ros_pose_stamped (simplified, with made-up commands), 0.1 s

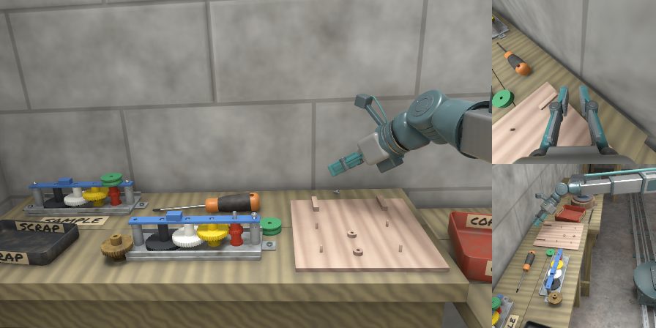R 901 309 72, 56 59 -58, 72 -70 -1, 19. Base. Camera 104 440 381, 93 8 -35, 7 -100 -5
pose: {position: {x: 0.9014, y: 0.3093, z: 0.0724}, orientation: {x: -0.821, y: -0.345, z: -0.417, w: 0.183}}
gripper: {position: 0.0191}
base: {forward: 0.0000, left: 0.0000, turn_left: 0.000}

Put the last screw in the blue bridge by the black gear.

pose: {position: {x: 0.9231, y: 0.2967, z: 0.0434}, orientation: {x: -0.836, y: -0.289, z: -0.442, w: 0.149}}
base: {forward: 0.0000, left: -0.0002, turn_left: 0.000}
